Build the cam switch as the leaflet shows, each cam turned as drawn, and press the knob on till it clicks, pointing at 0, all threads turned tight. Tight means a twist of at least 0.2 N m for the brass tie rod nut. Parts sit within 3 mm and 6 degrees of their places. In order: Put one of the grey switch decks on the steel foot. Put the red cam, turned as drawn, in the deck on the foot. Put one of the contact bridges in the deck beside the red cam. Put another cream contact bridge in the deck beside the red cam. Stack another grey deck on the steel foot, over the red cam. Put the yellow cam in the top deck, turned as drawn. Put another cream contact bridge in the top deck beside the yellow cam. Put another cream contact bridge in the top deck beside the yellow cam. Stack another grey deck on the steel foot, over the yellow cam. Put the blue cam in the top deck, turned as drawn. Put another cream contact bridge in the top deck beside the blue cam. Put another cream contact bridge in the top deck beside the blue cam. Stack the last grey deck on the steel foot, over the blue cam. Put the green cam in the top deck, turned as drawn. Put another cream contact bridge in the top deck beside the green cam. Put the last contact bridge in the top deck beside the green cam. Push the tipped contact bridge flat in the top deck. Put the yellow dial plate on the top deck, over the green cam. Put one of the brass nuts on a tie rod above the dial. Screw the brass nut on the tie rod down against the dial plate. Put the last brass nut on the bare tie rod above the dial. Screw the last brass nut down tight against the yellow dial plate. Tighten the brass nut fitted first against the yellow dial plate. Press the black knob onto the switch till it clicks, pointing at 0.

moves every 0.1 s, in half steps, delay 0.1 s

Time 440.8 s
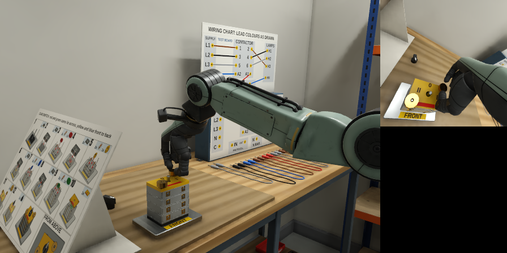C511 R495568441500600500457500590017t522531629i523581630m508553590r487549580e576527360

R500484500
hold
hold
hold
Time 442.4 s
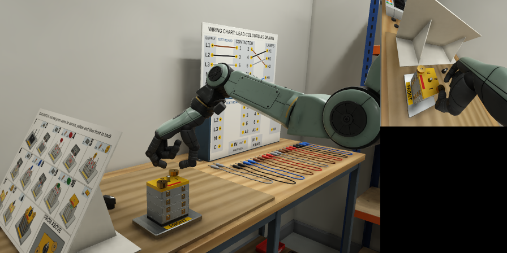C511 R494566441500600500400500502016t522532628i523581630m508552590r487549580e576520376

R501514498
R501512498
R500510500
R500508500
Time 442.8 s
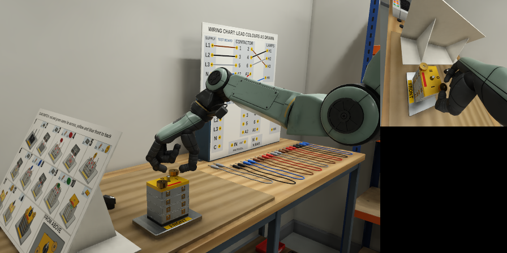C511 R494569441500600500400500500016t522532628i523581630m508552590r487549580e576519377

hold
hold
Rt500502500i500499500
R500500500t500505500i500495500
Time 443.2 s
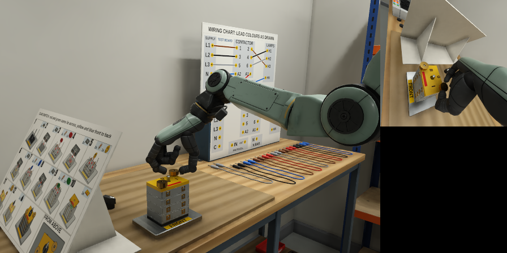C511 R494570441500600500400500500016t522532628i523581630m508552590r487549580e576519377

Rt500508500i501492500
Rt500505501i501490501
Rt500501499i500499499m500500499r500500499
Rt501511494i502491494m500500497r500500497
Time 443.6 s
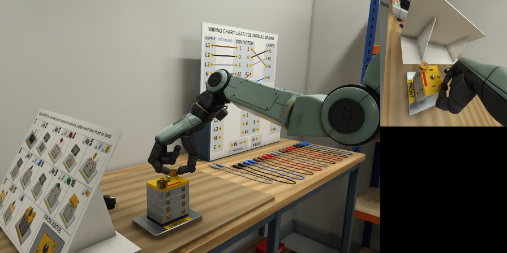C511 R494569441500600500400500501010t522535630i523575631m508552589r487549580e576519377

Rt502522488i504483488m500500496r500500496
Rt503525487i504480487m500500496
Rt503525487i505477487m500500496r500500497
Rt502526486m500500496r500500497
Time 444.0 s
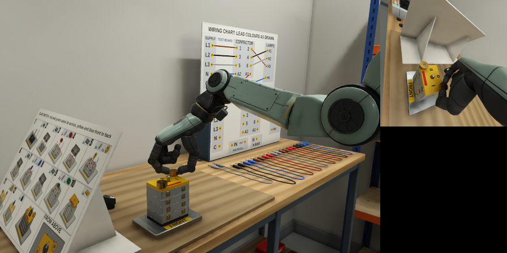C511 R495570441500600500400500501008t523537628i526575630m508553585r487549576e576519377

R498498499502500501500m500500496r500500497
R498500499500508500500t503527486i505477486m500500496r500501497
R498500499500518500500m500500496r500501497
R499500502500530500500
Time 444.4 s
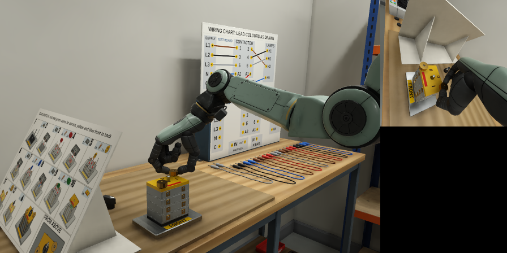C511 R495570441500600500400500505008t521537629i524574630m508553580r487549572e576519376

R499500502500542500500m500501497r500501497
R501500503500556500500
R501500503500562500500
R503500504502554501500t509526485r500501498
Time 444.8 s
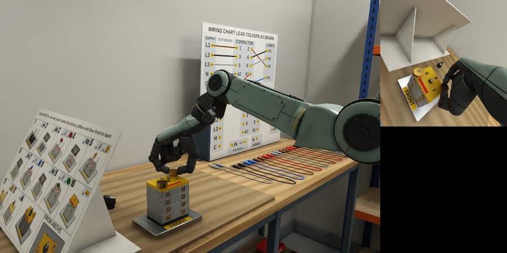C511 R495570441500600500408500538008t517537628i524575630m508554576r487550569e578524370

R501500503502538501500
R500500504500522500500
hold
hold
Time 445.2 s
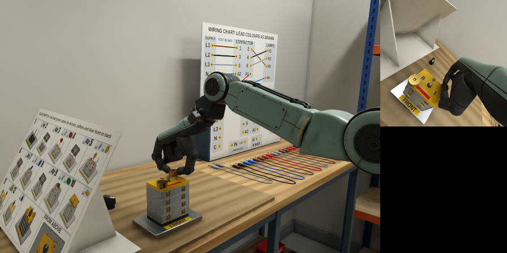C511 R495570441499600500419499559008t517537628i525575630m508554576r487551567e579526364

R501500503501514498500
R501502503501526498500
R501502503500532500500
R503502504500530500500t510527485
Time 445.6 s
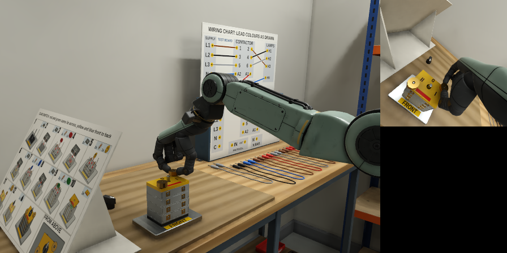C511 R495570441499600500426499567008t517537629i525575630m508554576r487551567e579527363

R503502504498520499500
hold
R501502503
hold
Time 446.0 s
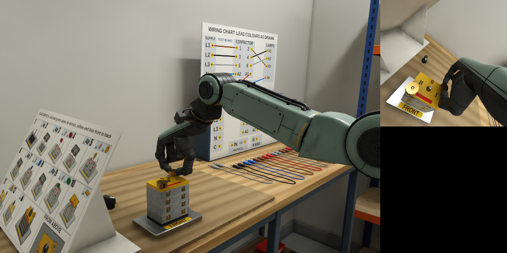C511 R495569441499600500434499575008t517537629i525575630m508554576r487551567e579527361

Rt509521489i503482490
Rt503507497i500493497
Rt499500500i499500500
R499502502501502498500t499499500i499501500
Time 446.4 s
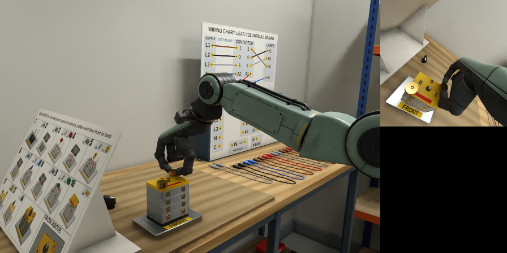C511 R495569441499600500434499575008t518537629i525574630m508554576r487551567e579527361

Rt500499500i500502500
Rt500499500
Rt500497500i499504500
Rt500495500
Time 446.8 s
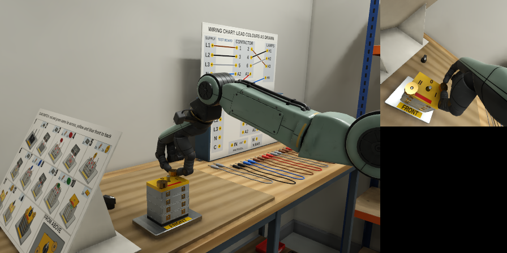C511 R495570441500600501435499576012t517534629i524577630m508554576r487551567e579527361

hold
Rt501498500i500502500m500499503r500499503
Rt503501500i500501500m500499507r500498506
Rt504501500i499501500m500498509r500499506
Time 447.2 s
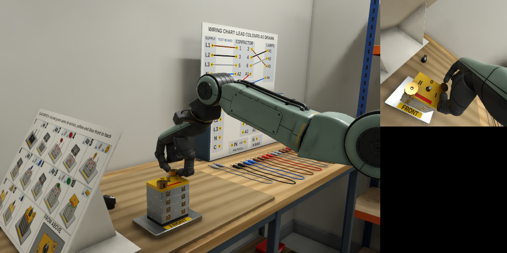C511 R495570441500600500435500576017t518531629i524580631m508553578r487551569e579527361

Rm500500507r500499507
Rt502501500m500500506r500499506
Rr500499505
R500496500m500500503r500499503
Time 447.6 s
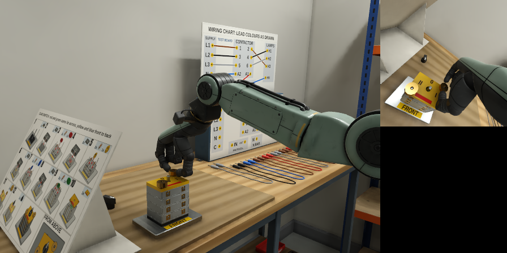C511 R495570441500600500435500576016t521532629i523581630m508552588r487549578e579527361

R501484498t501500500r500500502
R501470498
R500464500
R500466500
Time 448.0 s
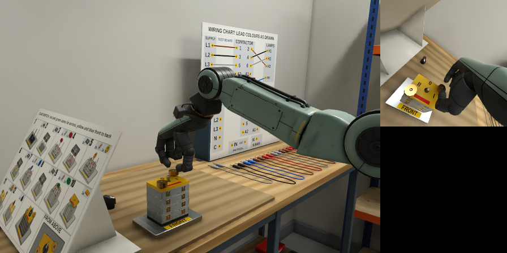C511 R495565441500600501435499576015t522532629i523581630m508552589r487548580e578527362

R500480500
hold
hold
hold
Rt500499501i500501502m500500501
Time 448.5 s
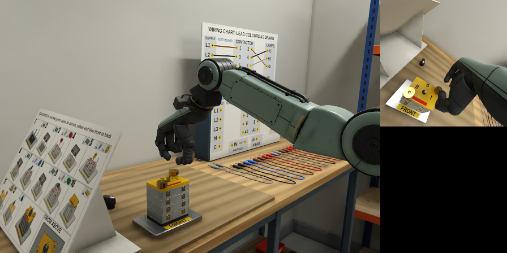C511 R495562441500600500435500576016t522532629i523581631m508552589r487549580e578526362

Rt501492509i500510512m499501513
Rt500477519i501527519m498511537
Rt499467518i505537515m499544555
Rt498466509i507528506m501571544
Rt498479501i506513501m502554521
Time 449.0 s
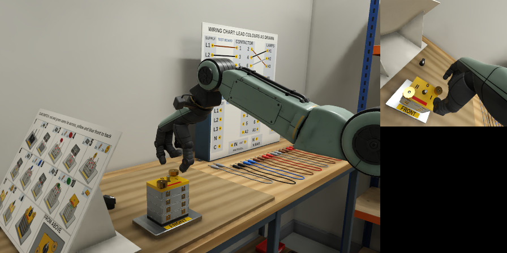C511 R495562441500600500435500576058t522510647i524609650m506564629r487549580e578526362

Rt498488498i504506499m502533502
hold
Ri501503499
R497492501499502502500t500505501i500498500m500493500
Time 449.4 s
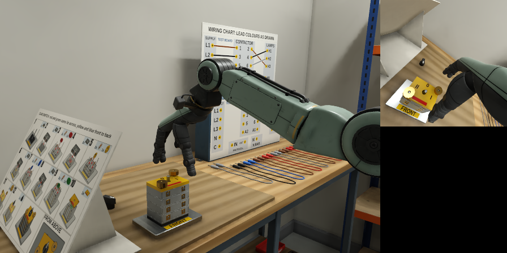C511 R495562441500600500435500576115t520487648i531623650m508624649r487549580e578526362

R492478503496506503500t500509501i500494500m500489500
R481472506495512506500t500511501i500491500m500487501
R469480509490518511500t500510500i500493499m500489500
R459492510488524514500t500510500i500493499m500489500
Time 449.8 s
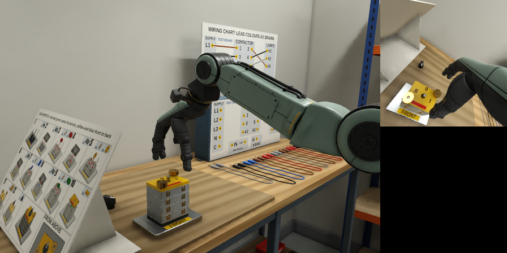C511 R493558441497600498438500579100t520496649i530615651m508614650r487549580e576525364

R453502512489526517500t500511500i500492500m500489500
R452510511490528520500t500511500i500490500m500489500
R452514511490528520500t500511500i500489500m500489500
R453518509492528520500t500510500i500489500m500489500
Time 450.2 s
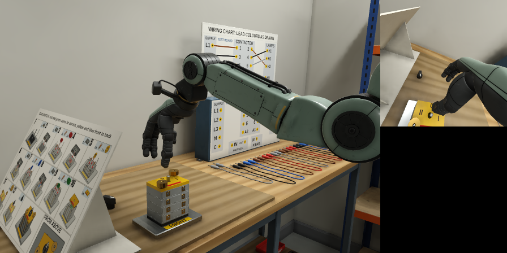C511 R481559444482598490457501590071t520510649i530603650m508598650r487549580e570521367

R453520509492530520500t500510500i500490500m500489500
R453520509494530521500t500509500i500490500m500489500
R453520509496528521500t500509500i500489500m500489500
R453522509496528521500t500509500i500489500m500495500
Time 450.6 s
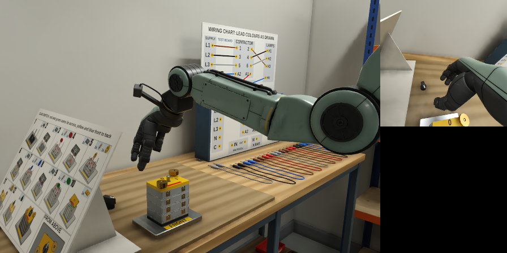C511 R471562446467594490475502597049t520521649i530592650m508586650r487549580e566519368

R453522509498528521500t500510500i500494500m500495500
R453526508498528521500t500503500i500494500m500498500
R456526507501526521500t500504500
R464524504501522516500t500504499i500496499m500497499
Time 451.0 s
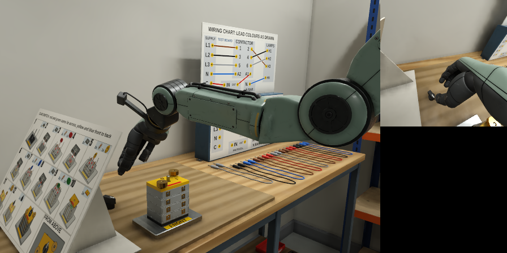C511 R460567448451587495496503600030t520531649i530581650m508579650r487549580e561516368

R477524502501516512500t501517495i499492497m499492497r500500497
R486516502t500502500i500499500m500501500r500499500
R496508500501504503500t500505499i500497500m500498500r500500499
R500500500502502501500t499493502i501504501m500504501r500500502
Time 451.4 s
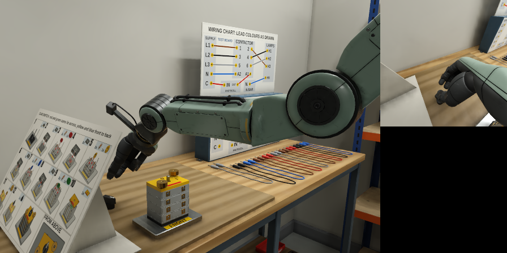C511 R453572449444583502507503600014t520542646i530574649m508574648r487548578e557513368

hold
Rm500503501r500500501
R502504501
R502518501e500518500
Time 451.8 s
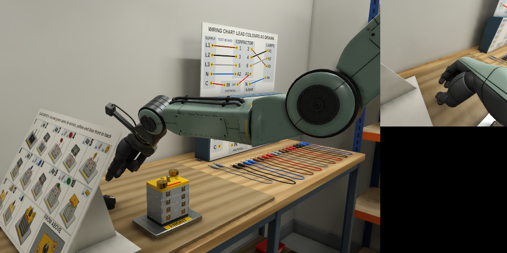C511 R453572449443582503508502600024t519535648i531578650m508578650r487548580e556513368

R499532502e500534500
R500536500e500540500
R500526500e500530500
R500512500e500514500
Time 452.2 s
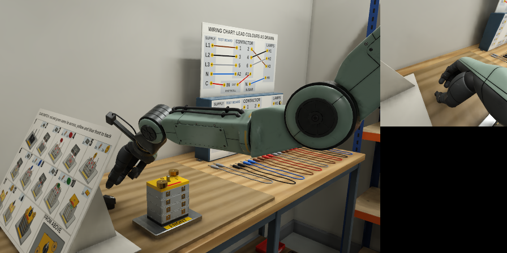C511 R453578449443582503508502600025t519535648i531578650m508578650r487548580e556519368

hold
hold
hold
hold
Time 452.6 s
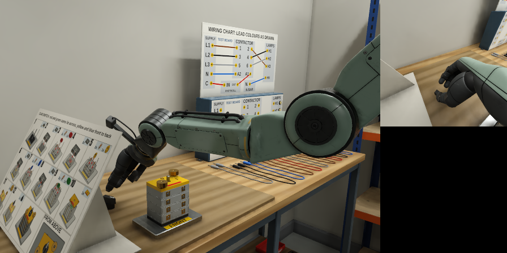C511 R453579449443582503508502600025t519535648i531578650m508578650r487548580e556521368

R495516502
R488532501
R487536500
R486534502
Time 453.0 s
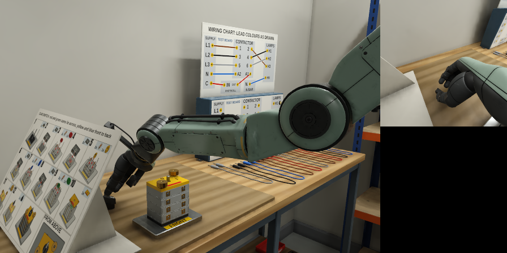C511 R452584449443582503508502600025t519535648i531578650m508578650r487548580e554519369

R487528503
R491520500
R496510498
hold
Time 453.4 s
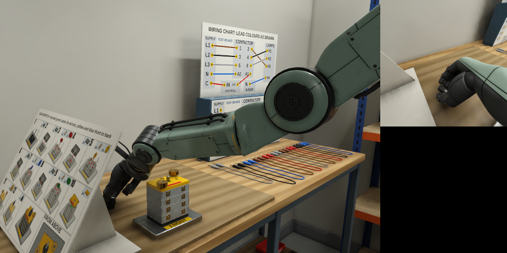C511 R449589449443582503508502600025t519535648i531578650m508578650r487548580e549513372

hold
Rt500501500m500498500
Rt500504501i500496501m500495500
Rm500495500
Rt500504500i500495500m500495500
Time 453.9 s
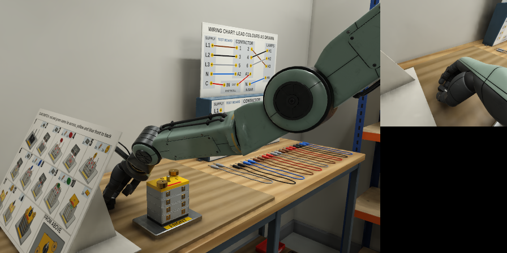C511 R449589449443582503508502600020t519537649i531576650m508575650r487548580e549512372

Rt500505500i500494500m500496500
Rt500505499i500497499m500498499r500500499
Rr500500497
R502492501t501505498r500500496
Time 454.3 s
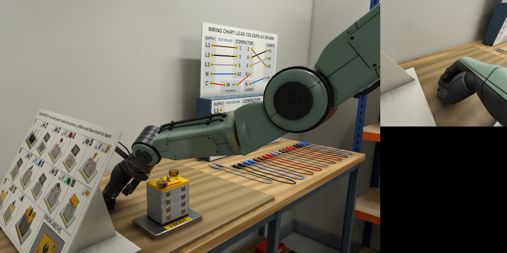C511 R449589449443582503508502600015t519539649i531573650m508573650r487548579e549512372

R504482500t501507498i499495499m500496499
R506476501r500500497
R505474498r500500497
R503484499r500501497
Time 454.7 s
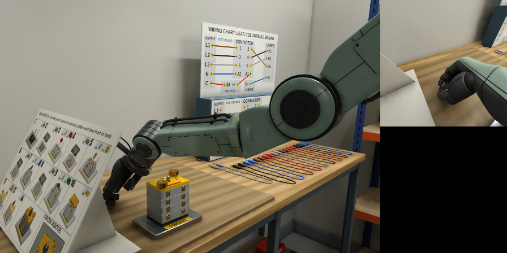C511 R450584449443582503508502600011t520542648i531571650m508571650r487548574e552516370

hold
Rr500501498
R500500500
hold
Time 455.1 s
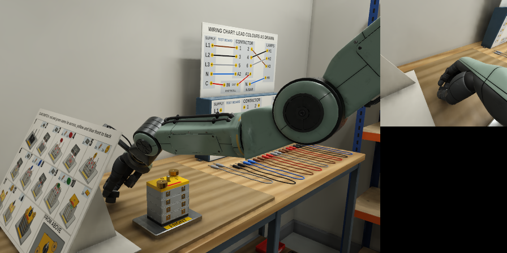C511 R450584449443582503508502600011t520541648i531571650m508571650r487550572e552516370

B501500500
B508500500
B522500500
B536500500
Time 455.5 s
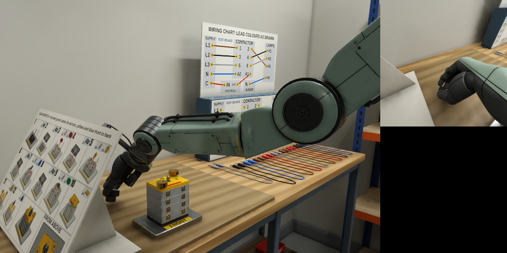C511 R450583451443582503508502600011t520541648i531571650m508571650r487550571e552517371

B543500500
B543500500
B536500500
B523500501
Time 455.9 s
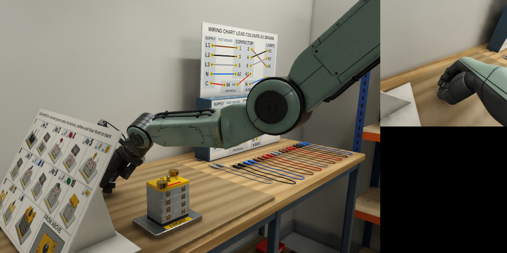C511 R442585469443582503508502600011t520541648i531571650m508571650r487550571e546516387

R504492493500500500500
hold
hold
hold
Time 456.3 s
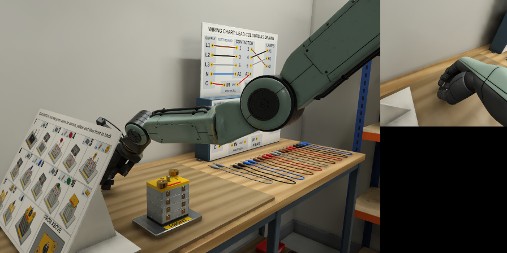C511 R441584471443582502508502600011t520541648i531571650m508571650r487550571e543516393

hold
hold
hold
hold
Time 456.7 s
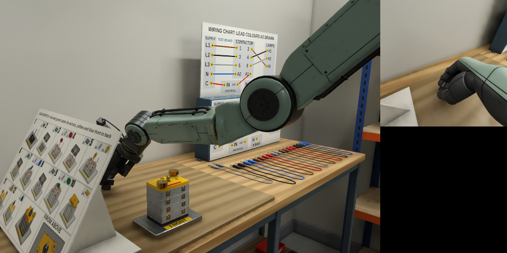C511 R441584472443582502508503600011t520541648i531571650m508571650r487550571e543516392

R505498496500494500500m500497498
R510498494500486500500
R517498489500478500500
R522498484500472500500
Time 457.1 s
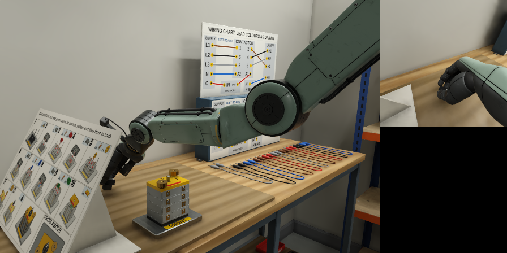C511 R442584470444583498501502600011t520541648i531571650m508570649r487550571e545518392

R522498480500466500500
R523498481500464500500r500501499
R524500479500464500500t500506499m500497499
R524500479499464502500r500501499
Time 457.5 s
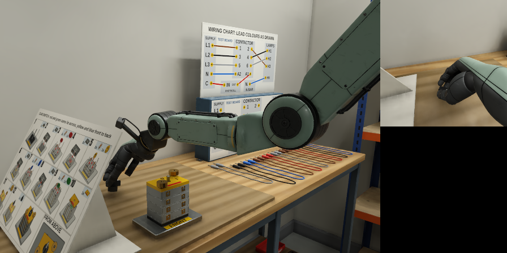C511 R448584465447583483473502596011t520541649i531571650m508570649r487550571e556525391

R522498480499464502500r500500499
R523500478500462500500i499496499
R523500478500462500500
R522500480500464500500
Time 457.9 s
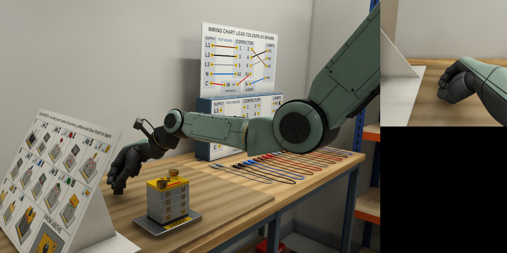C511 R453583459453583469447502585010t519542649i531571650m509571649r487550570e560527393

R523500481498464499500
R523500478498462499500
R523500478500462500500
R523500478500464500500
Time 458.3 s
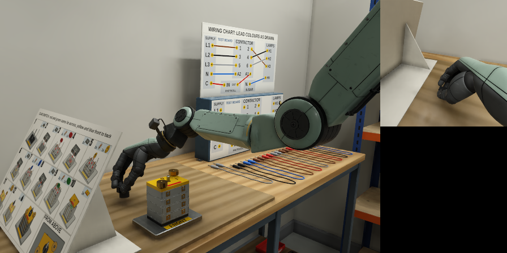C511 R459583454463583458426501567010t519542649i531571650m509571649r487550570e561525397

R523502478498464499500
R520500479498464499500
R522502480498464499500
R521502477500464500500
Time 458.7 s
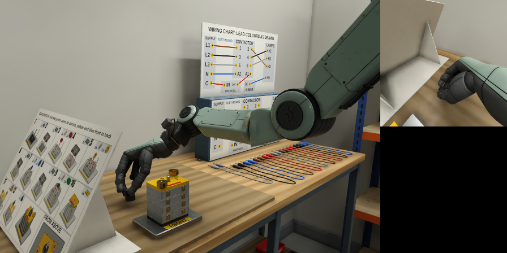C511 R463584449475583450412502548010t519542649i531571650m509571649r487550570e561522401

R520502479500466500500
R519504481500468500500
R514508485498476499500
R509510491498486499500
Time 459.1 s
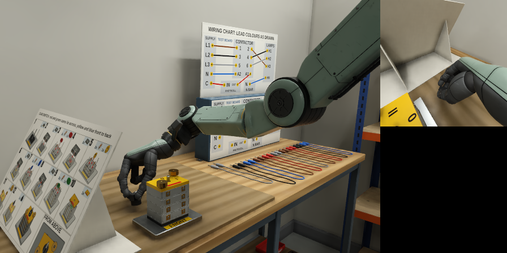C511 R468585445487583446403501525010t519542649i531571650m509571649r487550570e558517407

R504506497500492500500
R501502498
hold
hold
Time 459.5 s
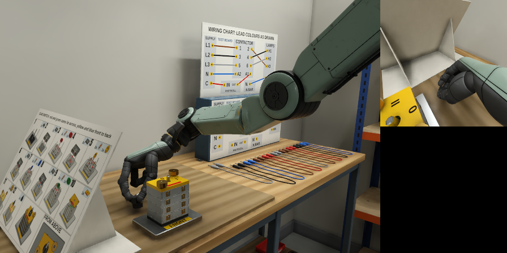C511 R469586444490583445402501520010t519542649i531571650m509571649r487550570e556514409

R500506500
R500514500
R501516503
R501514503t501504499i500497499
